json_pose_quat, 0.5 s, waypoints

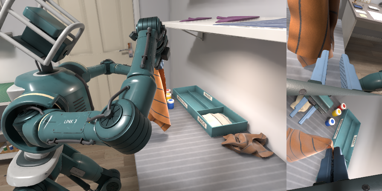R 450 -27 328, 28 68 -67, 49 51 71, 2. L 392 70 150, -6 -95 -31, -100 6 0, 21. Base. Camera 303 -709 498, 10 92 -39, 99 -13 -7
{"right": {"position": [0.450, -0.027, 0.328], "rotation": [0.024, 0.291, 0.867, 0.403], "gripper": 0.002}, "left": {"position": [0.392, 0.070, 0.150], "rotation": [0.426, 0.555, -0.591, 0.402], "gripper": 0.021}, "base": [0.000, 0.000, 0.000]}

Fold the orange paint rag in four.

{"right": {"position": [0.449, -0.027, 0.328], "gripper": 0.000}, "left": {"position": [0.390, 0.044, 0.144]}}
